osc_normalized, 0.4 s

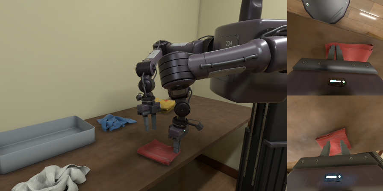R 381 -154 895, -9 15 -98, -86 -52 0, 33. L 269 -79 817, 5 -4 -100, 68 73 1, 4. Base. Camera 510 679 1271, -11 -96 -25, -99 10 2

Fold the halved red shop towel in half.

[0.000, 0.000, 0.000, 0.000, 0.000, 0.000, 0.40, -0.027, -0.032, -0.002, 0.004, 0.000, 0.002, 0.57, 0.000, 0.000, 0.000]
